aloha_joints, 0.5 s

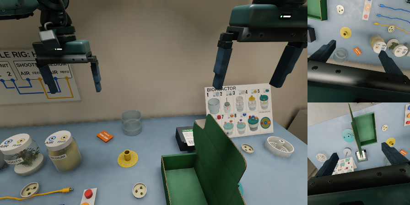R joints 153 43 -118 101 -44 101 -129, 360 -212 1344, 0 0 -100, 0 100 0, 110. L joints 130 30 -113 77 -57 97 -137, 498 177 1282, 0 0 -100, 0 100 0, 110. Torso joints 495. Base. Head -5 30. Camera 120 -8 1447, 86 -7 -51, -9 -100 0
[2.269, 0.519, -1.966, 1.351, -0.990, 1.692, -2.394, 1.00, 2.678, 0.756, -2.064, 1.763, -0.770, 1.770, -2.253, 1.00, 0.495, 0.000, 0.000, 0.000, -0.085, 0.532]

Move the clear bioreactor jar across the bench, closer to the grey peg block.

[2.274, 0.522, -1.965, 1.360, -0.989, 1.692, -2.389, 1.00, 2.683, 0.760, -2.062, 1.769, -0.768, 1.771, -2.249, 1.00, 0.495, 0.073, -0.009, 0.000, -0.085, 0.532]
